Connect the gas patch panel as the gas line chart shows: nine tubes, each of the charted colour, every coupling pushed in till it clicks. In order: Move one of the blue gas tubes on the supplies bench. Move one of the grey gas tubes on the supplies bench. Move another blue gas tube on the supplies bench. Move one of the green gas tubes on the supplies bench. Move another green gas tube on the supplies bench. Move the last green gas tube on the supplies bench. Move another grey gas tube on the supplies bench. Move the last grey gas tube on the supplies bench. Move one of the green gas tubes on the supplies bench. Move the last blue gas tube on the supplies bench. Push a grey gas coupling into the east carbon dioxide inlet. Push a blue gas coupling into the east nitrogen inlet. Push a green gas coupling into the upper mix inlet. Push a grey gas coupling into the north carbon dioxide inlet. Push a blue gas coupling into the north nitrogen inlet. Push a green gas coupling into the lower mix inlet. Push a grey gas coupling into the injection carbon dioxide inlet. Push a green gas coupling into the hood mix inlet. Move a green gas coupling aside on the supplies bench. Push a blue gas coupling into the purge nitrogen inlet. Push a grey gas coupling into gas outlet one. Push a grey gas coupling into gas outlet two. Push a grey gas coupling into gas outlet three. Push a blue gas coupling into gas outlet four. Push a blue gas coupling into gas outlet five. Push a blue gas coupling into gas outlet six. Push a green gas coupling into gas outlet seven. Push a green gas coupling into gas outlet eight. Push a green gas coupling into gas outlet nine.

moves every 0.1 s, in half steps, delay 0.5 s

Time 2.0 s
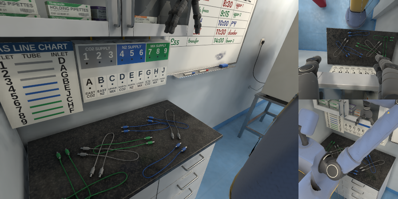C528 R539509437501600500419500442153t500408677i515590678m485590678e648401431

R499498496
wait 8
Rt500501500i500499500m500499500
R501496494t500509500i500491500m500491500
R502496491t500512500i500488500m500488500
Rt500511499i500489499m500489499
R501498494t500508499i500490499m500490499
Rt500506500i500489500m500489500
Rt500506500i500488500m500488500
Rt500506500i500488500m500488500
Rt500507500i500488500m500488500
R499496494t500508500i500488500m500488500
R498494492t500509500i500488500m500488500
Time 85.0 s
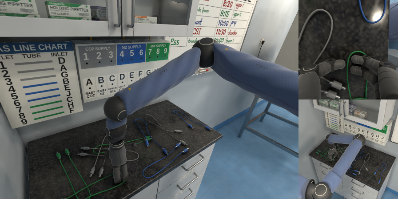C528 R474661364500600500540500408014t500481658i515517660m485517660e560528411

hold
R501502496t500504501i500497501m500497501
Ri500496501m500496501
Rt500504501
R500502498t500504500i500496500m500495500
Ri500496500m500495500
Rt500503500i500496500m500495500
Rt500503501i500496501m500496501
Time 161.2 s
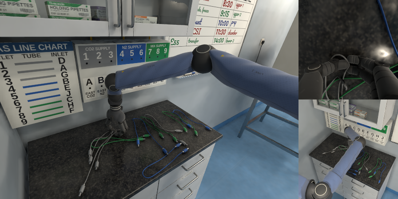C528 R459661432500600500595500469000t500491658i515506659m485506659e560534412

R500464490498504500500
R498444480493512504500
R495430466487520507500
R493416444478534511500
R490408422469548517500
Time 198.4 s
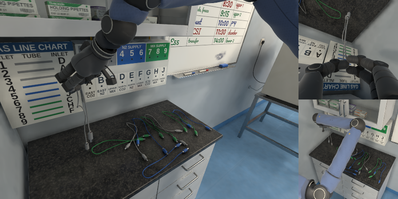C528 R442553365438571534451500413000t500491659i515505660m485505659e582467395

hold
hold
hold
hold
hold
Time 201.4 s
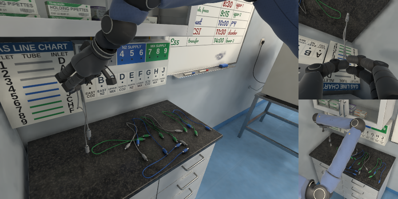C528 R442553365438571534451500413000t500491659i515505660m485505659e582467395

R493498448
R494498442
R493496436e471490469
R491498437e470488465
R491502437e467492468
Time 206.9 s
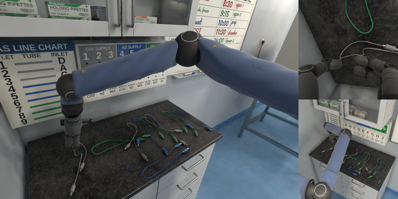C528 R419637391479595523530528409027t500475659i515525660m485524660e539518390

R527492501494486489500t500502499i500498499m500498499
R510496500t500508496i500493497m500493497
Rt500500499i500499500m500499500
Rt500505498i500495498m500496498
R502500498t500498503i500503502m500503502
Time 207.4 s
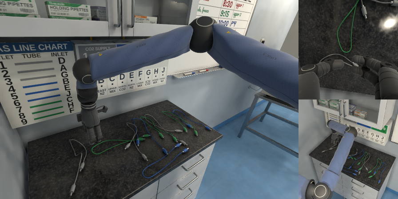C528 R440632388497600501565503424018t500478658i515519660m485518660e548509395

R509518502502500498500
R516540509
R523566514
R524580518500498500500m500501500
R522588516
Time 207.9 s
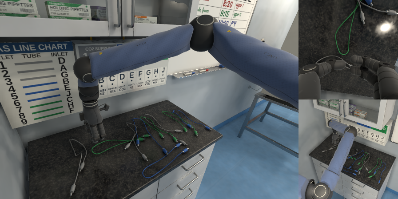C528 R442632389499600500567500426009t500483656i515514659m485514658e548509395

R517582511e497554513
R511566504e493546507
R506546499e495532503
R504530497
R502518498
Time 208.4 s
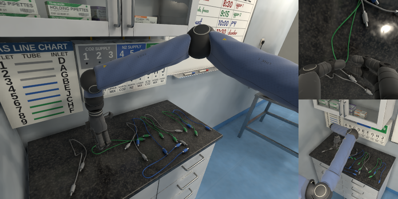C528 R447649393501600500568500426014t500481659i515517660m485517660e548519399

hold
hold
R500502498
R500504500t500504500i500496500m500496500
Rt500505500i500495500m500495500
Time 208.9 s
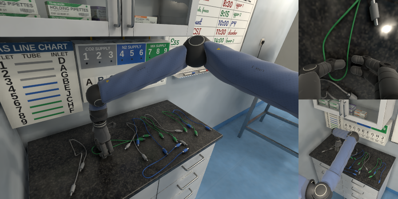C528 R448661394500600500568500426014t500481659i515518660m485517660e547525400

hold
Rt500504500i500496500m500496500
Ri500496501m500496501
Rt500503501i500496501m500496501
Rt500503501i500496501m500496501
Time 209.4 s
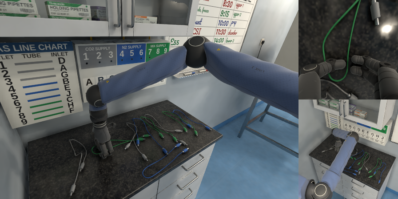C528 R448661394500600500568500426009t500484658i515515660m485515660e547526400

Rt500504500i500495500m500496500
Rt500504500i500495500m500495500
Rt500504500i500495500m500495500
Rt500504500i500495500m500495500
Rt500503498i500497499m500497499
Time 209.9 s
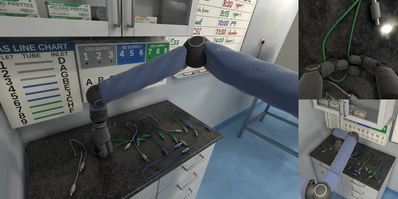C528 R448661394500600500568500426000t500489659i515509660m485509660e547526400

Rt500510493i500492495m500492495
Rt500517488i500486491m500486491
Rt500518487i500485490m500485490
R501500496
R503496495i500486491
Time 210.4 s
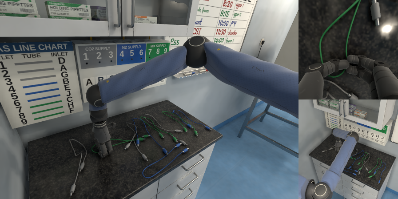C528 R448661394500600500568500426000t500491659i515506661m485506661e547526400

R504484497
R506466501498502502500
R516444507495504507500i500486491
R529432514492508510500e564468542
R544424526487514515500e591464557
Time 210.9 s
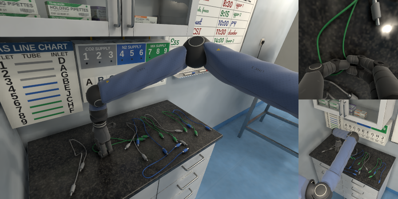C528 R448661394500600500568500426000t500492658i515504659m485505660e547526400

R552418532484518520500e620468569
R559420537482520522500
R561424537482520524500
R561430537482520524500
R561428537485520526500t500517487
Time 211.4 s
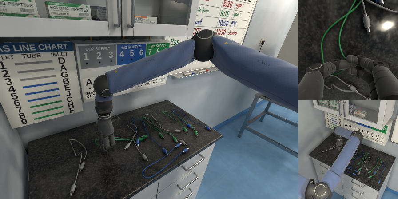C528 R453648397493600495563501422000t500493658i515504660m485505660e561517409

R560426535485522528500e653516548
R558420533486524529500e653518538
R557406531486526531500e657522529
R552400526488526531500i500486491m500485491e649528520
R539408519491524526500e619522510
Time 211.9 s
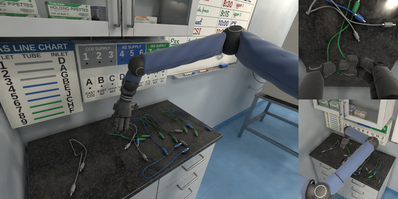C528 R468629407470594485548501412000t500493658i515504660m485505660e599516428

R525424511494520522500t500518487e589516504
R516438507495516517500e566512501
R515442505497514515500
R515444505497514513500i500485490
R513444502498514513500
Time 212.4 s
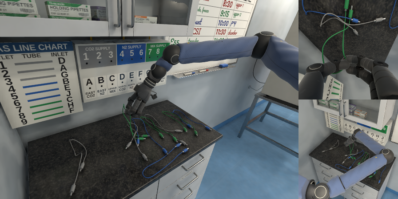C528 R480606416444581485526501404000t500493659i515504660m485504660e637519435

R511444502498514513500
R508444500498512513500m500485490
R508444500498512513500t500518486e538502496
R508446498500512512500e532498496
R508444498500514512500e530500496
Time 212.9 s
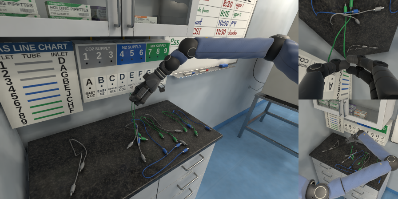C528 R484591418432573492512500401000t500493659i515504660m485504660e651521435

R508446498500514512500e524502495
R506446499502512512500
R504448497502512510500
R503448495500512510500
R503446495502512510500
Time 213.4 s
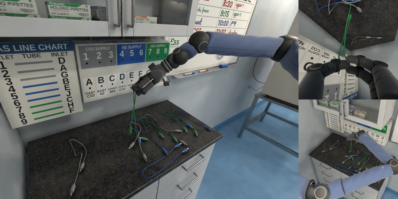C528 R486577419424565499501500400000t500493659i515504660m485504660e659520434

R503440495502514512500
R503438495502514512500e513490495
R501440496502514512500e509486494
R501450494502512510500
R501472496
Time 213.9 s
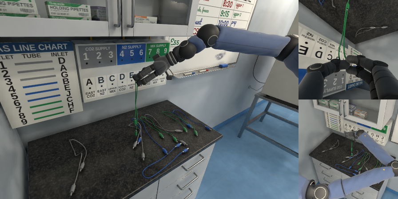C528 R487564420418557509489500401000t500493659i515504660m485504660e663519433

hold
R500496498
hold
hold
hold
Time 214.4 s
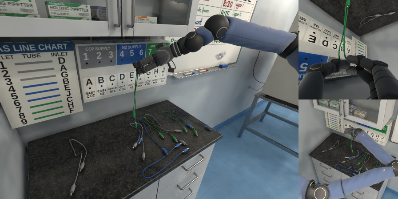C528 R487551420415550518479500402000t500493659i515504660m485504660e665516432

hold
hold
hold
hold
hold
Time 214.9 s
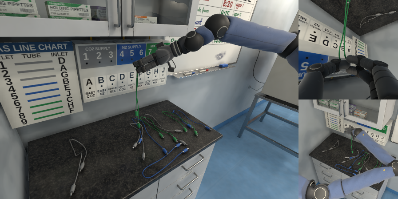C528 R487551420415550518479500402000t500493659i515504660m485504660e664516432

hold
hold
hold
hold
hold
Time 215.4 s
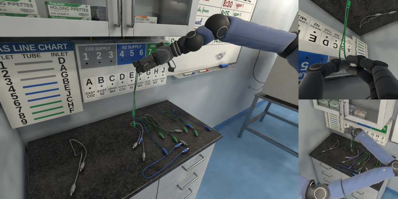C528 R487551420415550518479500402000t500493659i515504660m485504660e664516432

hold
hold
hold
hold
hold
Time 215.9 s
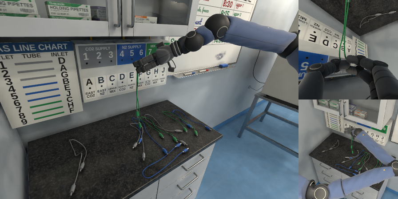C528 R487551420415550518479500402000t500493659i515504660m485504660e664516432

hold
hold
hold
hold
hold
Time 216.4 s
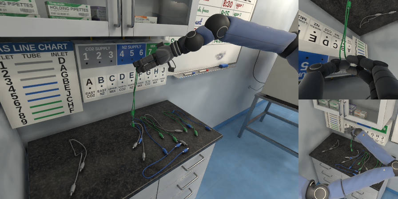C528 R487551420415550518479500402000t500493659i515504660m485504660e664516432

hold
hold
hold
hold
hold
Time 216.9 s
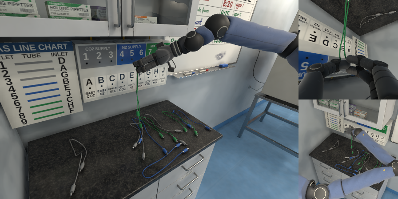C528 R487551420415550518479500402000t500493659i515504660m485504660e664516432

hold
hold
hold
hold
hold
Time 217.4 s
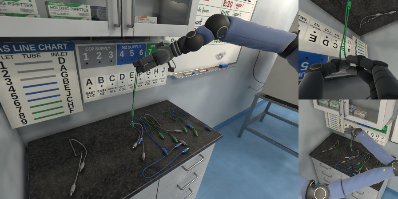C528 R487551420415550518479500402000t500493659i515504660m485504660e664516432

hold
hold
hold
hold
hold
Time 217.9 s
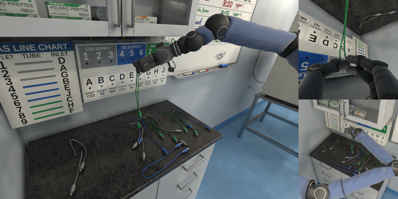C528 R487551420415550518479500402000t500493659i515504660m485504660e664516432

hold
hold
hold
hold
hold
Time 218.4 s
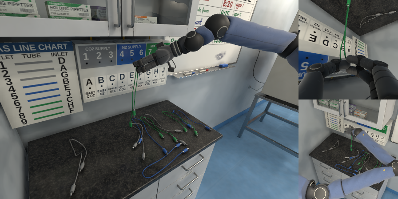C528 R487551420415550518479500402000t500493659i515504660m485504660e664516432

hold
hold
hold
hold
hold
